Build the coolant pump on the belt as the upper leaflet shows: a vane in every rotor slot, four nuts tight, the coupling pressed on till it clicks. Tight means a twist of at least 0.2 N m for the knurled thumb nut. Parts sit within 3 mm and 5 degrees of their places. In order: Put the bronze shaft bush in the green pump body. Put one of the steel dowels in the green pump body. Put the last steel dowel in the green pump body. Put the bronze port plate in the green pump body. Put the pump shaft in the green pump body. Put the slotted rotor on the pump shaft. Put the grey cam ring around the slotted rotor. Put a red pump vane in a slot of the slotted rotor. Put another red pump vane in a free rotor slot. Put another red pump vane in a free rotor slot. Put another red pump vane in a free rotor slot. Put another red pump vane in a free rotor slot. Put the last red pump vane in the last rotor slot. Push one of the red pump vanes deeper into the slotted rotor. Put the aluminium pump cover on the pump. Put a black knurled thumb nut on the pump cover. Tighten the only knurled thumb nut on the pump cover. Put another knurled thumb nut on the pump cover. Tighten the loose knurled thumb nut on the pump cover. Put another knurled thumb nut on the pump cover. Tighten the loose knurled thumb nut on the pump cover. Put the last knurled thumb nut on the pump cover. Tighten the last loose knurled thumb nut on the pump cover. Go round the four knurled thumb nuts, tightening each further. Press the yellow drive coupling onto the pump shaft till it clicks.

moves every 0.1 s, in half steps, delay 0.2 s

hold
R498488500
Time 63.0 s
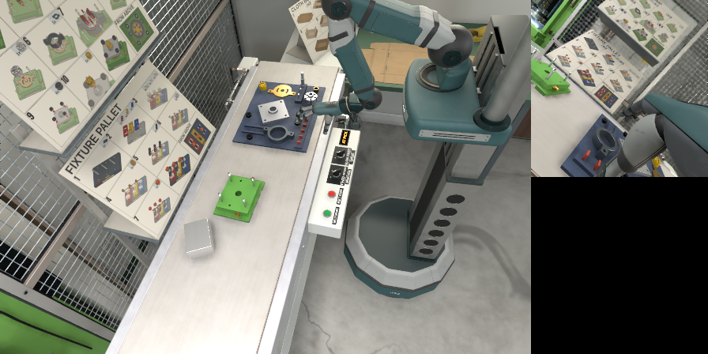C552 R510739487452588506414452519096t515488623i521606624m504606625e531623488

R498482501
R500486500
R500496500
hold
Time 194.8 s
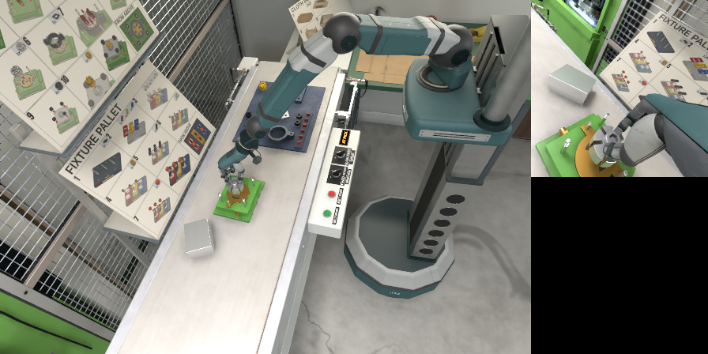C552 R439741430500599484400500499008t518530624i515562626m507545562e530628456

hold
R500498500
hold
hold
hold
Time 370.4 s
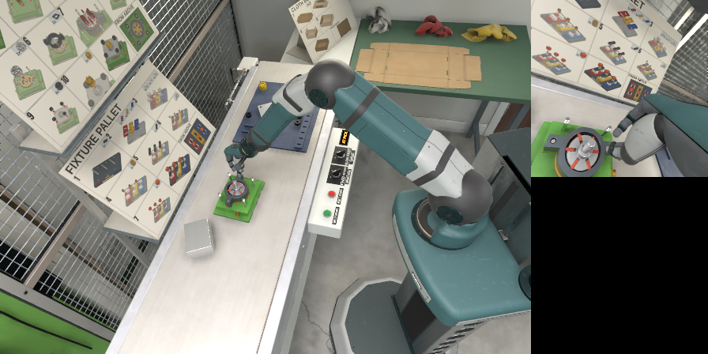C552 R442735438487599489433500575004t515533624i515561626m506544573e516615393

R509490504491520512500m500500501
R505494503494514509500
R501496502497508505500
R502498500
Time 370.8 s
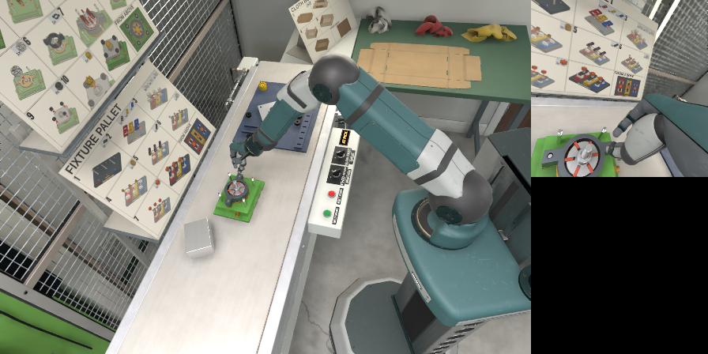C552 R444733438475596484446500584004t515533624i515561626m506544574e518613393

hold
hold
Ri500501500
Rt517505500i499514501m500500508
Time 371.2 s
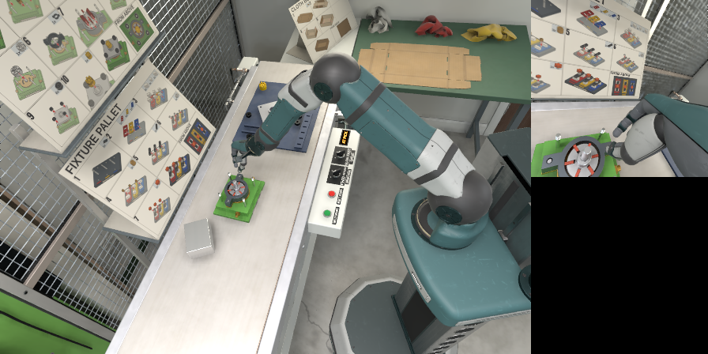C552 R444732438473595484448500586004t515533624i515561626m506544574e518613393

Rt540523490i498544497m498512533
Rt548541475i506567483m497557550
Rt533553460i508563473m496599526
Rt504551458i510538477m500596493
Rt491535470i507516487
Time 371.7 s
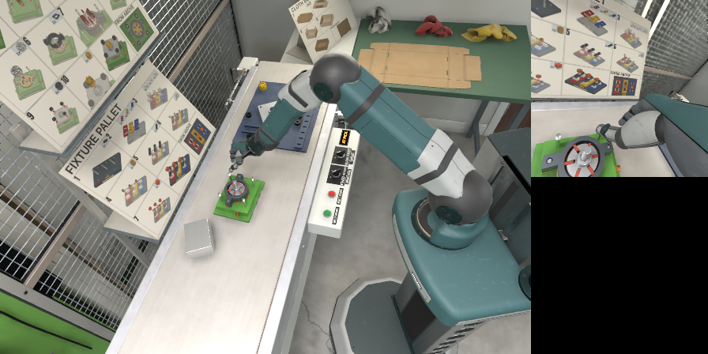C552 R444732438474595484448500586019t561560610i517614619m503573621e518613393

Rt494515485i504504497m502516488
Rt495502500i498488511m501495505
Rt496485511i491458525m499452522
Rt487471514i491428525m500409502
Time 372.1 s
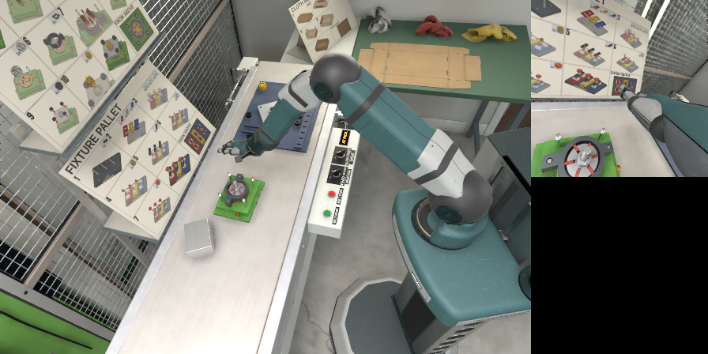C552 R444732438474595484448500586028t560602574i525640601m504650605e518613393

Rt476458508i496425512m502407464
Rt469458497i500451501m503443453
Rt477470494
Rt486481496
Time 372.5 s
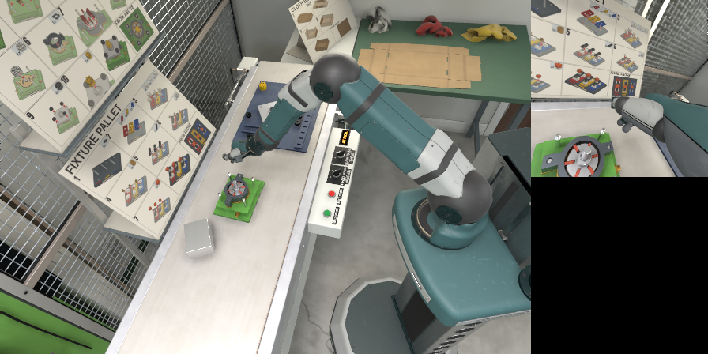C552 R444732438474595484448500586000t541570588i516564628m505550597e518613393

Rt494495497i500498499m500499494
R498500500500498498500t497496498i501494498
R494500501499494494500
R490502500499490487500i500498500
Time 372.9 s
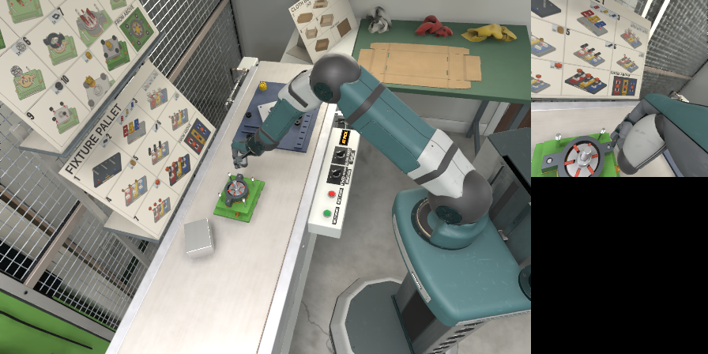C552 R444732438474595484448500586000t523546582i517552626m506544577e518613393

R484502500501482480500i500499500
R482502500502476476500
R480502499503472476500
R480504499503470476500
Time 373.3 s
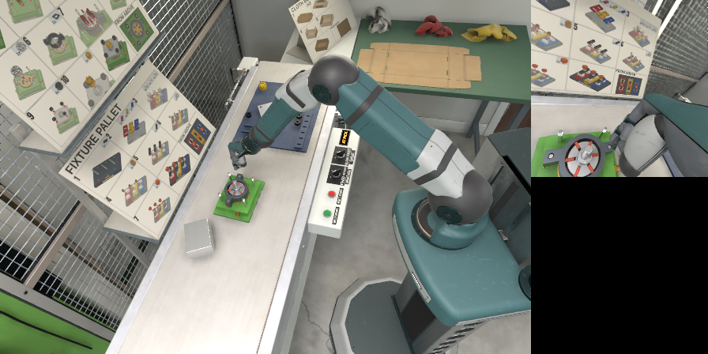C552 R442733438483597482442505582000t522544581i517549625m506543575e517614393

R482502500505470479500
R484504498505470481500
R484502496506468483500
R484502496506466483500
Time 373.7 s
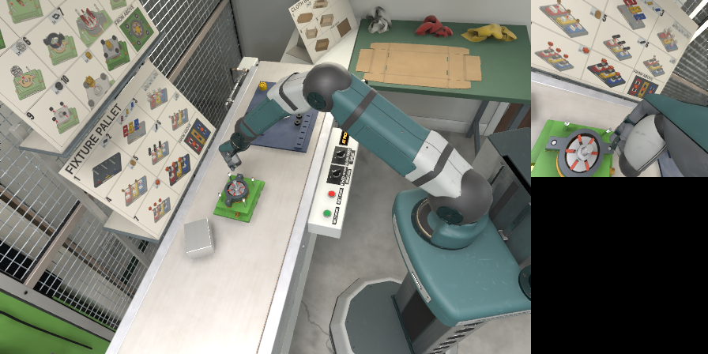C552 R439734438505599484427515566000t522544581i517548625m506543575e513619393

R484502496508466483500
R486504497508466485500
R486504497507466487500
R489504495507466487500
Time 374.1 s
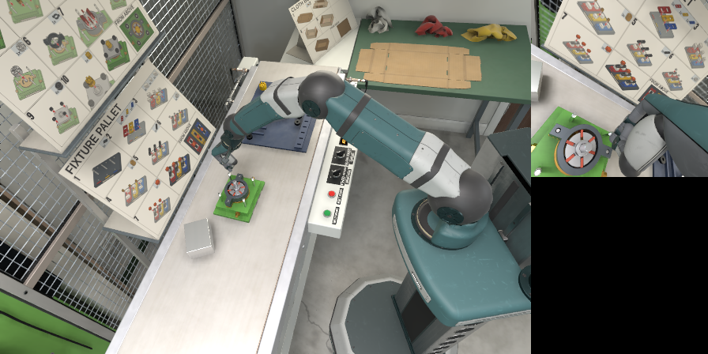C552 R436734438521598493415522548000t522544581i517548625m506543575e511624393

R489508495509466490500
R489516495509466490500
R491536496508468492500
R492552498508474494500
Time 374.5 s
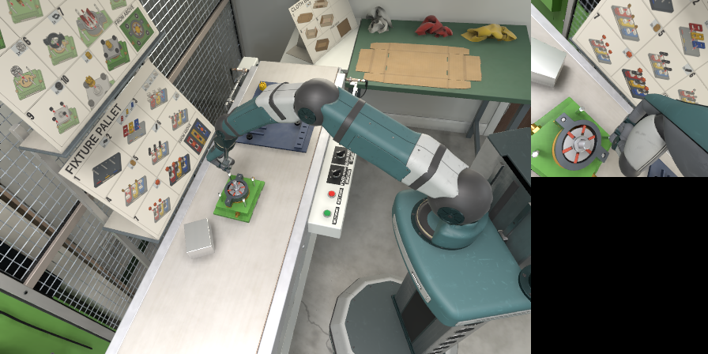C552 R434736438530595505408527527000t522544581i517548625m506543575e508629392

R496560499505484497500
R498554500
R500538498
R500522498
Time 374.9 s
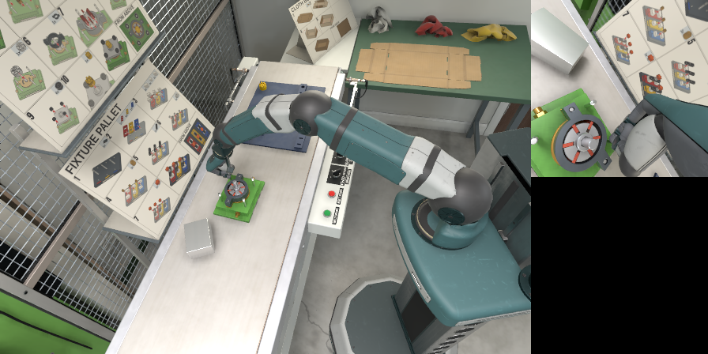C552 R433746438532594514406530514000t522544581i517548625m506543575e505637393

R500512500
hold
R505506497
R506506493
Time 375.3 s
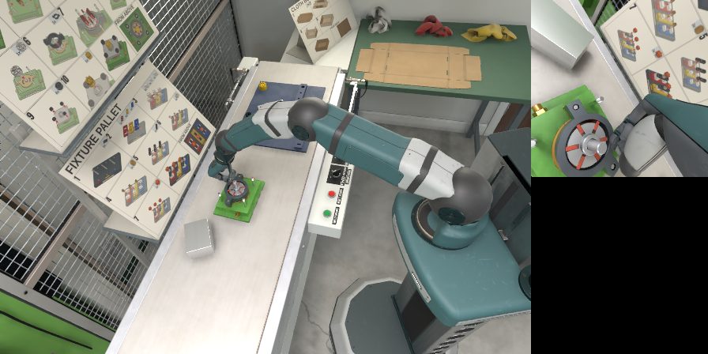C552 R433750438532594514406530514000t522544581i518547624m506543575e505640393

R506504493
R505502495i499503501
R505500495
R505500495i499503501
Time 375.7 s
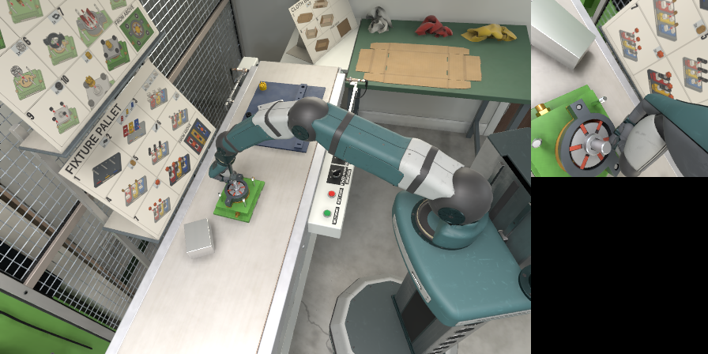C552 R434751437532594514406530514000t522544581i518546624m506543575e505639393

hold
R500498498
R500494500
R500488498500498500500
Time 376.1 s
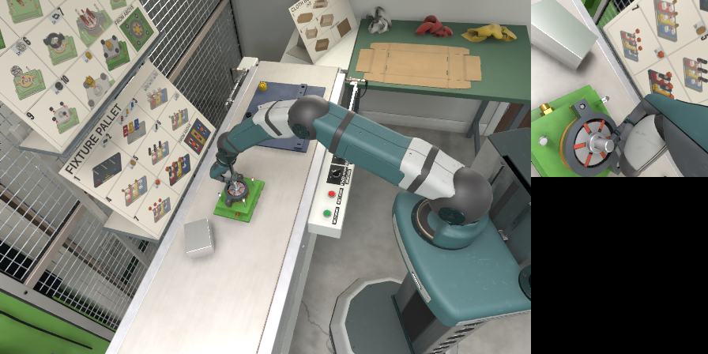C552 R435750436532594514406530514000t522544581i517549625m506543575e505637393

R495488495502492499500i500499500
R491494488504484499500
R487498478508478500500
R484498472512474503500
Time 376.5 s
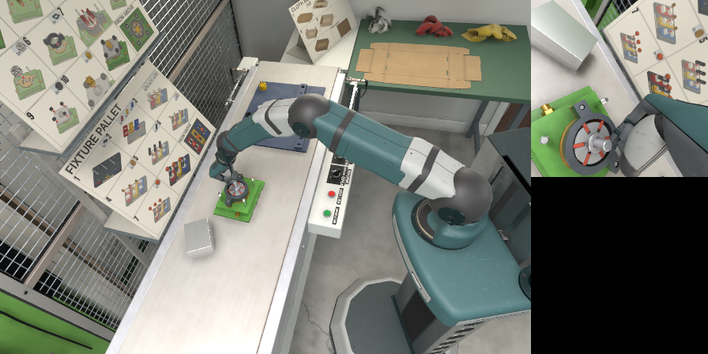C552 R434748435532594516405530510000t521544581i517549625m506543575e505636392

R485500468511478507500
R488502471509486506500
R494508482505492505500
R497512493
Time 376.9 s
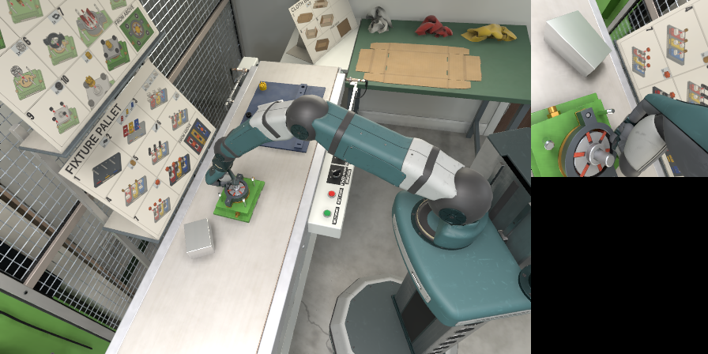C552 R431748430526593527404527497000t521544581i517548625m506543575e504633388

R500512498500500500500
Ri500499500
R504506499
R508506500i500501500
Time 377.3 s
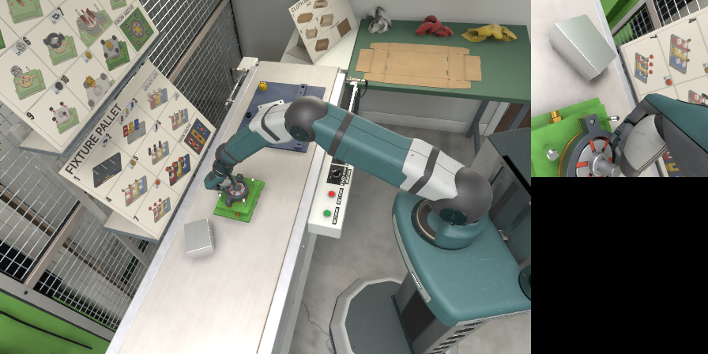C552 R430750429523593529403526496000t521544581i517547624m506543575e504634388

R510506500
R510502502
R508500502500502500500i500502501
R508500502
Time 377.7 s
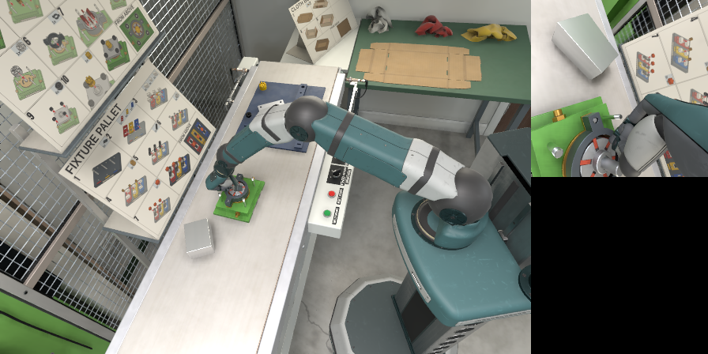C552 R431751429524593529404526496000t521543581i518546624m506543575e504634388

Ri499502501
R504498501i499502501
R502492500
R500482502
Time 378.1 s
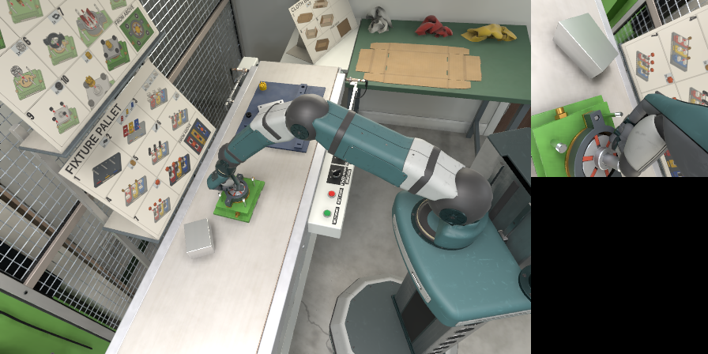C552 R432750429524593529403526496000t521544581i517548624m506543575e504633388

R500464502500502500500i500501500
R501450502498506501500i500501500
R505448505493516503500
R508458508488528506500i500502501
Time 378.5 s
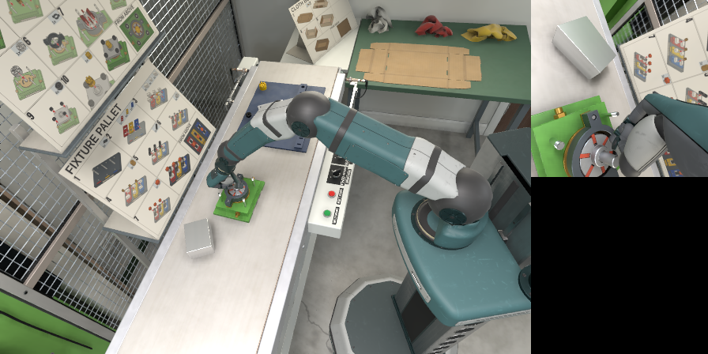C552 R433745429524593528403526497000t521544581i517547624m506543575e506628388

R509472512486534507500i500502501
R509484512486534507500
R510492511488534507500
R510494511488534509500
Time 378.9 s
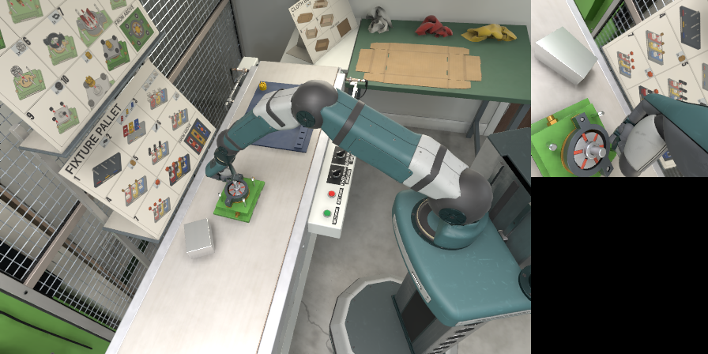C552 R434738430525595518403523512000t521544581i518547624m506543575e508624388

R511494513489536512500
R511494513489536512500
R512494511489534512500
R514494509489534512500
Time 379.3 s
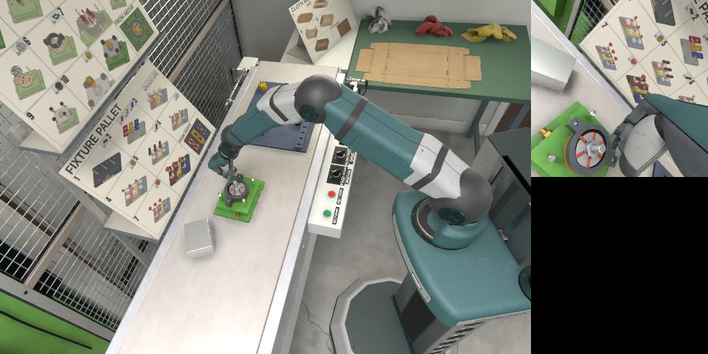C552 R436736432520598502409518537000t521544581i518548625m506543575e510621390

R514494511491534514500
R516494512490532516500
R516494512492532517500
R516494512492532519500
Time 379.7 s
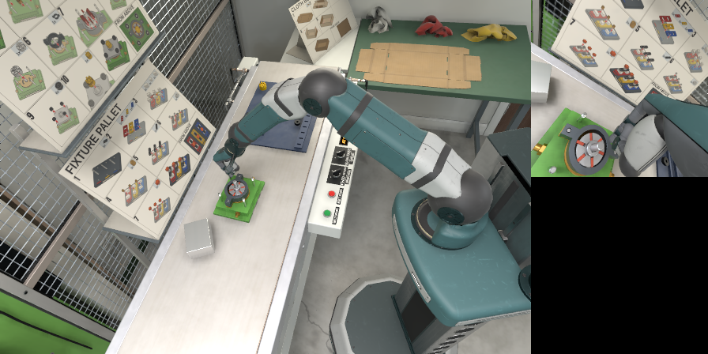C552 R438735434511599492417514555000t521544581i518548625m506543575e512619391

R518494512492532519500
R518496510494528519500
R511496507497516512500
R503498503499506504500
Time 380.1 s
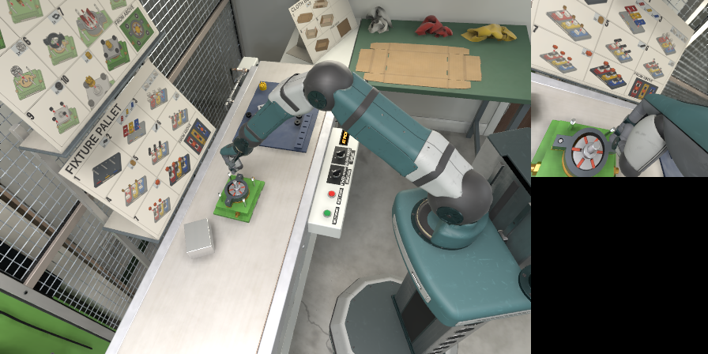C552 R441734436494599484433507574000t521544581i518548625m506543575e516615392

hold
hold
R509498504498512510500
R517496508496522518500
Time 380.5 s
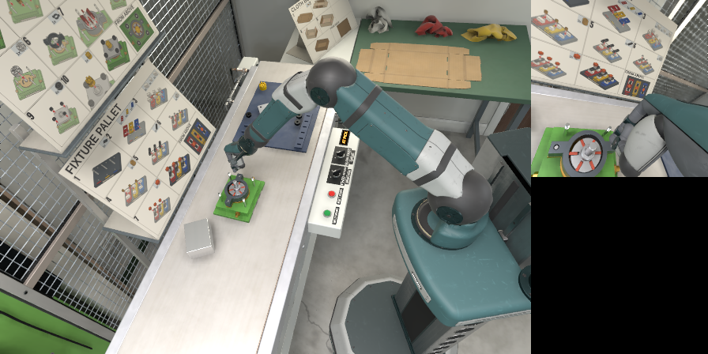C552 R442734437489598484436506577000t521544581i518548625m506543575e516614392

R517494508495522519500
R513496507496516516500
R507498504498510510500
hold
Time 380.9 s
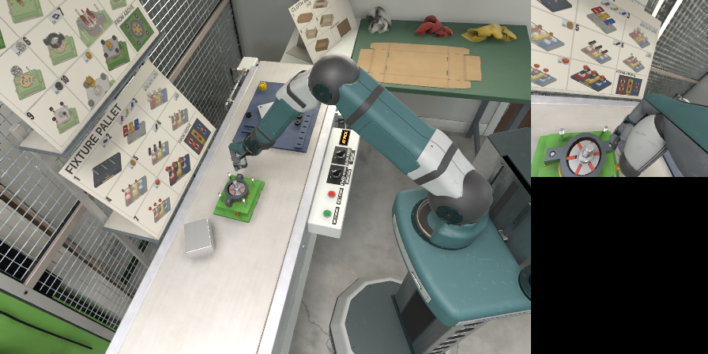C552 R444733438476596484446501584000t521544581i518548625m506543575e518613393

hold
R497500497503492495500
R494500492504486491500
R489502487507480487500
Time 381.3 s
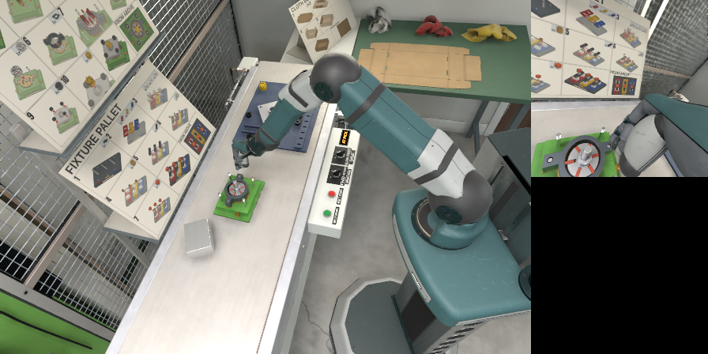C552 R445733438474595484449500586000t521544581i518548625m506543575e518613393

R488502483508474483500
R488502481510472482500
R488502481510470482500
R488502481512470484500
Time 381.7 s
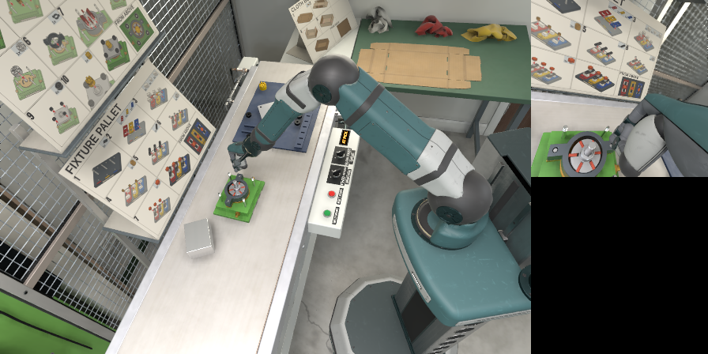C552 R443733436484598486438501578000t521544581i518548625m506543575e517613392

R488500481512470484500
R490502481513468487500
R490502481513468487500
R490502481513470489500
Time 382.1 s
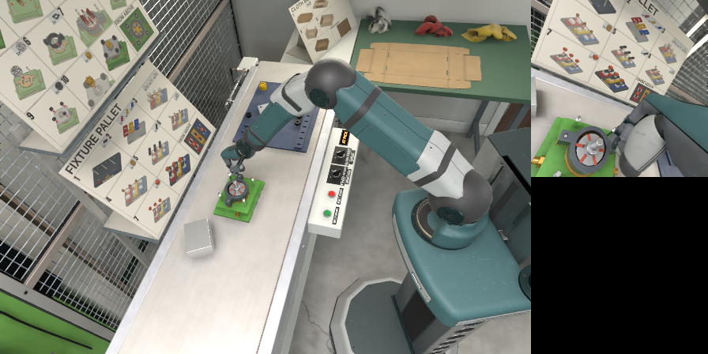C552 R441733432500600493421504561000t521544581i518548625m506543575e515614389

R490502481513470489500
R490504479515468489500
R490504479514468491500
R490502479514468491500
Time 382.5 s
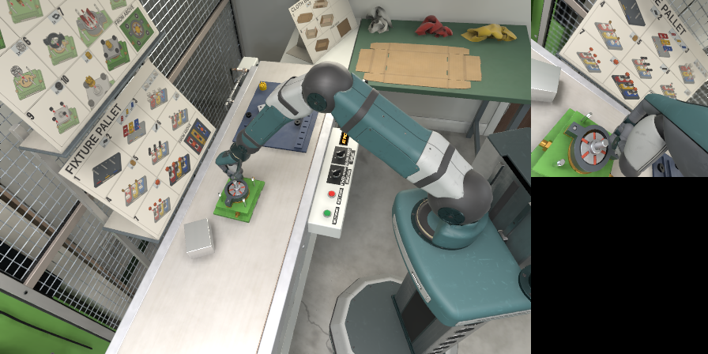C552 R440734429509600504410506542000t521544581i518548625m506543575e513614387

R492502482516470493500
R492506482516468493500
R492514480516470493500
R494536482515472495500
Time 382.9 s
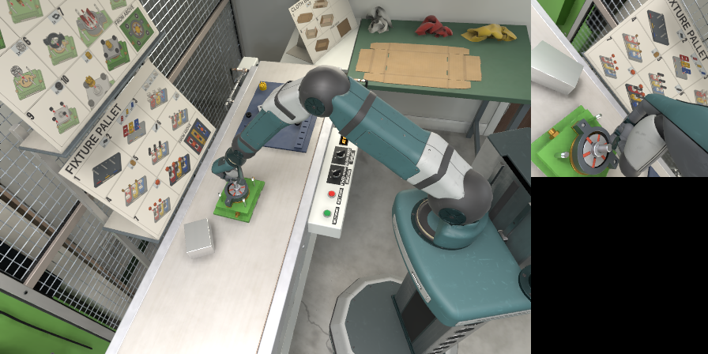C552 R438735425512598518403508522000t521544581i518548625m506543575e512614385

R495556485513476497500
R496562489509486498500
R497554495
R500538498
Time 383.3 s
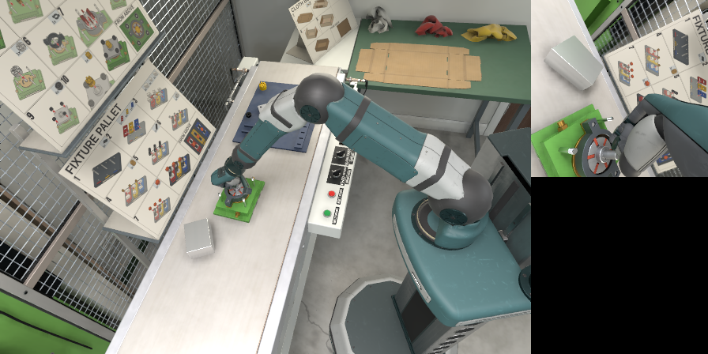C552 R437743423511595530401510504000t521544581i518548625m506543575e508621385

R500522500
R500512500
hold
R502506500
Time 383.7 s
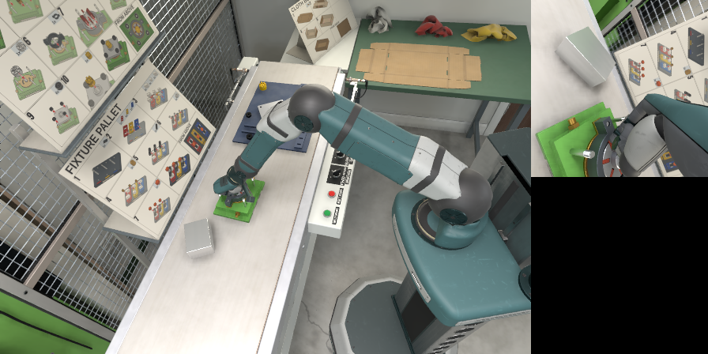C552 R437750422511595530401510503000t521544581i518548624m506543575e506625385

R503506503i499502501
R505506505
R504506507498502500500
R504506507i499503501
R503500507500502500500
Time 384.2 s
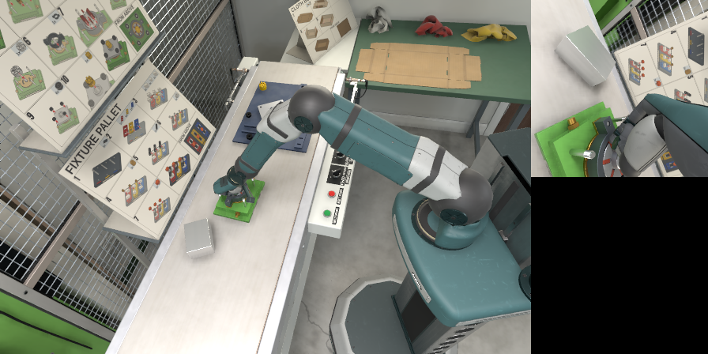C552 R437750423510595531401510503000t521544581i517546624m506543575e506625386

hold
R501498504i499503501
R500494502
R500484502
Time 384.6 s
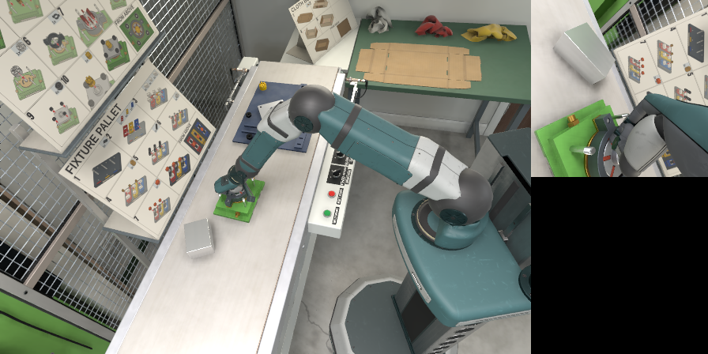C552 R437750424511595530401510505000t521544581i517547624m506543575e506625386

R500464500
R501448502498504500500i500499500
R504446509491514502500
R507456514485526505500
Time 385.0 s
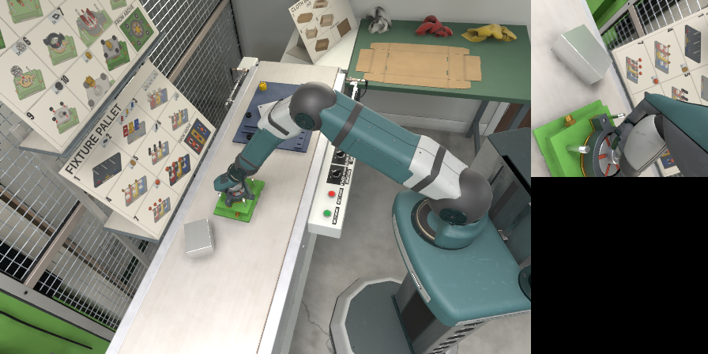C552 R437745424511595530401510505000t521544581i517550625m506543575e508620385

R506470518482532506500i500499500
R506482520482534506500
R508490520482534506500
R508492518484534509500
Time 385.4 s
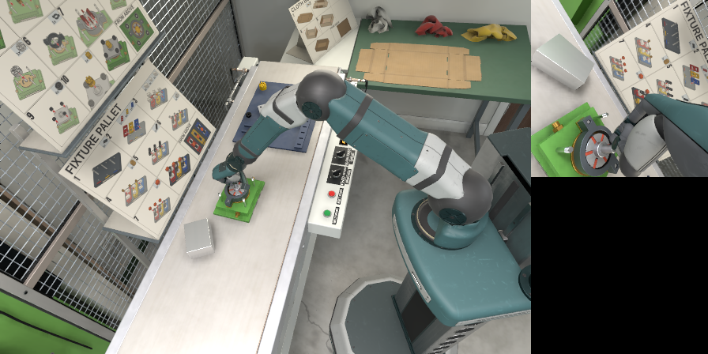C552 R438737426512598518403508522000t521544581i517548625m506543575e511616386

R510494519483534510500
R510494519485534511500
R510494519485532511500
R510494519487532513500
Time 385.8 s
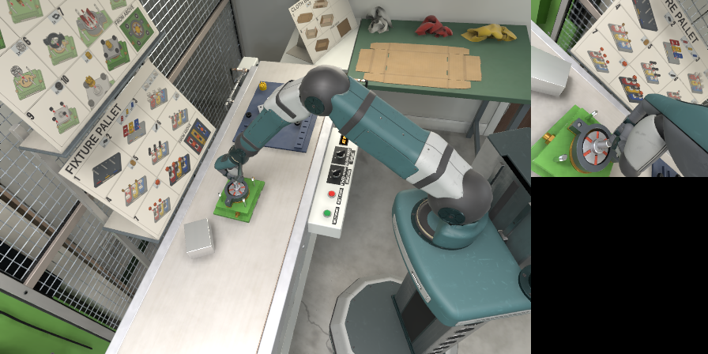C552 R440736430508600503411506544000t521544581i517547624m506543575e513615388

R510494519487532513500
R510494519486532515500
R512494517486532515500
R514494520488532518500
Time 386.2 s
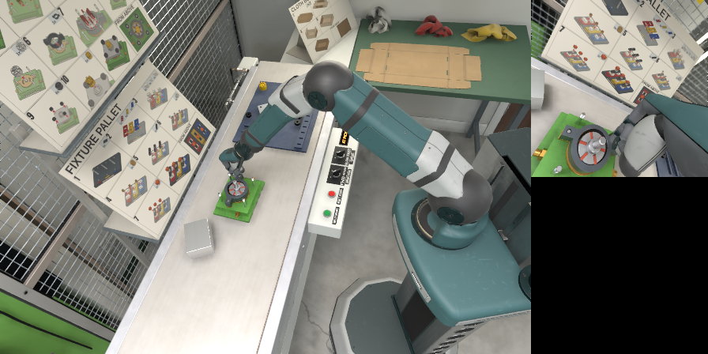C552 R441734433498600492423504563000t521544581i517547624m506543575e515614390

R514494520490532518500
R512494517490530518500
R511496515492524517500
R509496512495518513500
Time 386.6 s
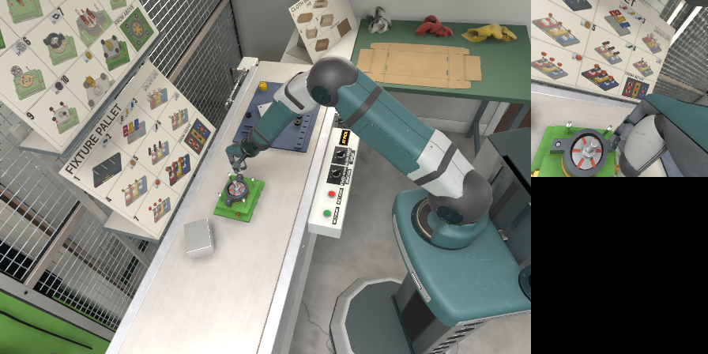C552 R443733436485598486437502578000t521544581i517547624m506543575e517613392

R504498507496510507500
hold
hold
hold
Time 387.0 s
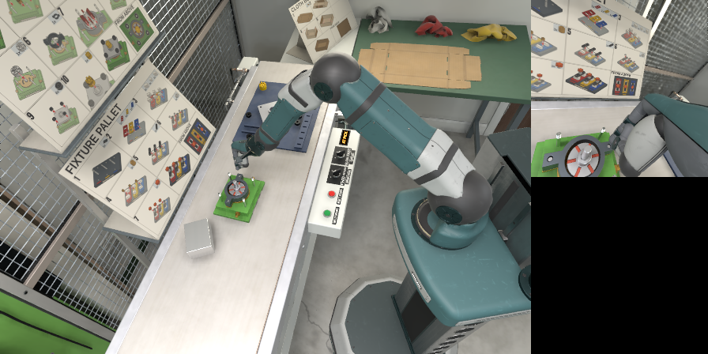C552 R444732438474595484448500586000t521544581i517547624m506543575e518613393

Rt499501502i499504501
Rt499500514i498518504
Rt497484536i497539504
Rt495455541i497550500
Rt495446527i500543496
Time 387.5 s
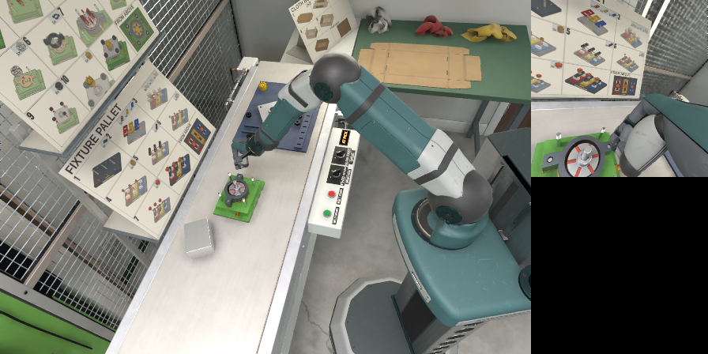C552 R444733438474595484448500586000t520543596i516562628m506543575e518613393

Rt497461509i501526495
Rt499480498
hold
hold
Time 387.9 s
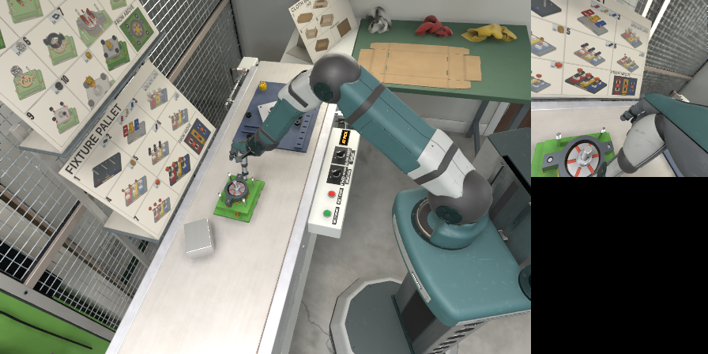C552 R444733438474595484448500586067t515491624i515604624m506543575e518613393

hold
R517490488503496497500t500516501i500489501
R537482474506490493500i500489502
R557470460509482488500t500515501i500487501
